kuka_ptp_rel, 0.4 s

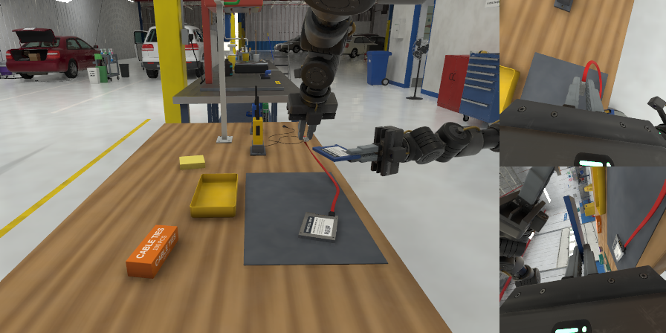R joints 32 18 -62 94 -7 -1 -54, 536 97 110, 44 90 0, 0 0 -100, 6. L joints 97 20 -114 83 -40 -4 -66, 681 85 133, 40 -35 -85, -66 -75 0, 13. Torso joints 741. Camera 169 800 362, 67 -66 -34, -71 -71 -1

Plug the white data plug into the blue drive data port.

R: GRIP(0.5)
L: PTP_REL {A1 -0.51, A2 -4.59, A3 2.55, A4 6.85, A5 -8.33, A6 -12.70, A7 20.51}
L: GRIP(0.0)
